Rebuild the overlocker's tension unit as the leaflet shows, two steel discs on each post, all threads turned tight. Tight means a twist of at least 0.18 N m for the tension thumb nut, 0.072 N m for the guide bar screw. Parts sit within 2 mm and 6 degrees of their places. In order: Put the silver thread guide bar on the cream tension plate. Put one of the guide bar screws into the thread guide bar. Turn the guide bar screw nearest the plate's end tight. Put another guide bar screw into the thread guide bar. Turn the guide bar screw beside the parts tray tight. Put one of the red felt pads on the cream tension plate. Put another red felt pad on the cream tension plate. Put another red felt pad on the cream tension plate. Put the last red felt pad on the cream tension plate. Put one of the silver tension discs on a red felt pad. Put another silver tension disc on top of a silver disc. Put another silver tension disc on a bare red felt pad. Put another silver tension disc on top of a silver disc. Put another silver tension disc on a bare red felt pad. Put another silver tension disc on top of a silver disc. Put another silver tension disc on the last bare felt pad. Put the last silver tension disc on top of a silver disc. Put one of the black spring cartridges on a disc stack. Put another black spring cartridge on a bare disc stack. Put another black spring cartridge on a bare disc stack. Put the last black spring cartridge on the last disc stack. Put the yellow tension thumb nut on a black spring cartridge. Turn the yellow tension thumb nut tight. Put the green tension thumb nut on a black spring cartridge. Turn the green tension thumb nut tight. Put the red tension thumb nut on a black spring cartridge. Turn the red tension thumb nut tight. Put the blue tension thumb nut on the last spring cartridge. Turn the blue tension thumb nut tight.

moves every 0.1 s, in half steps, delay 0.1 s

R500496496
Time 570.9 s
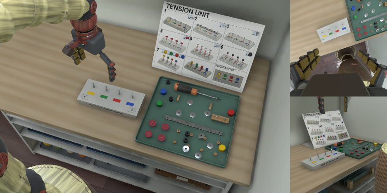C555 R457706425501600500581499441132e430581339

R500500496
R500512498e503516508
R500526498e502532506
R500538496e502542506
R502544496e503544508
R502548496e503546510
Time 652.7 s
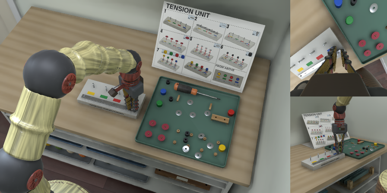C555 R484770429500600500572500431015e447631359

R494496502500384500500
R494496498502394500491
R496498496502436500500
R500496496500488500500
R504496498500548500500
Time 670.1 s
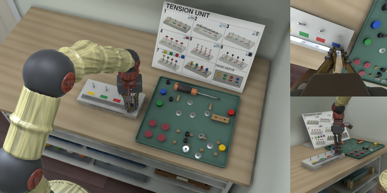C555 R483770430500600500600500503014e447631360

R508496495500610500500
R508496493500614500500
R505496492500616500500
R505496492500616500500
R503496490500614500500
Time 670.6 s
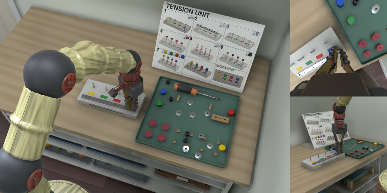C555 R484770429499600500558500419008e447631359

R501496490498614500500
R501496490498614500500
R499496490498614500500
R497496490500614498500
R497496490500614498500
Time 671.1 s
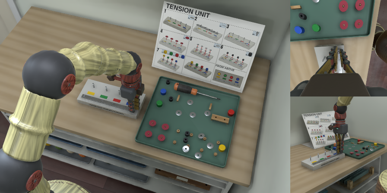C555 R484770428499600500456500410008e447630358

R495496492498614500500
R495496492498614502500
R494496494500614500500
R494496496500606500507
R496496496498566500500
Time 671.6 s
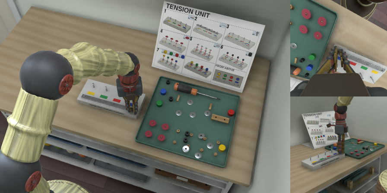C555 R483770427501600501400501497008e446629357

hold
hold
hold
R500498498
hold
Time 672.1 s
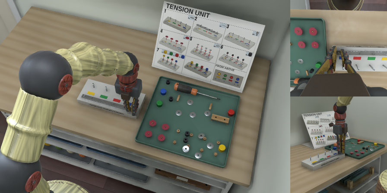C555 R482770427501600500403501526015e446630358

hold
hold
R500476498
R502454498502496500500
R508448501504474500500
R516460505504450500523
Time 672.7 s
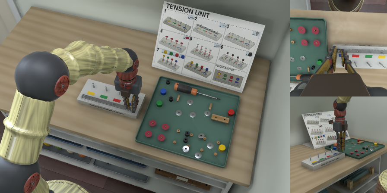C555 R483764427501600501402501522015e444628355

R525478514506434502500
R531492516508426501500
R531498516508424501500
R529496514506424502500
R531494514506424504500
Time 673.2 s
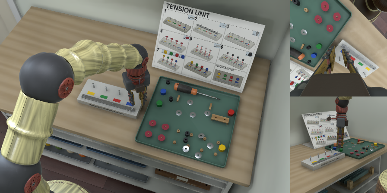C555 R490761431497600506409500458030e447627355

R531496514506422506500
R531496516506422506500
R529496516506422506500
R529496516504424506500
R531496514504424506500
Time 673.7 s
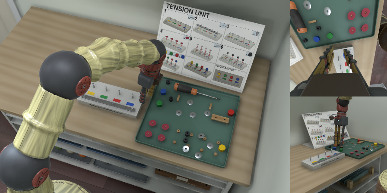C555 R498760436487599505461500408038e455632360

R531496514502422506500
R531496514501422508500
R529496514501424508500
R529498514498424506500
R531496514498422504500
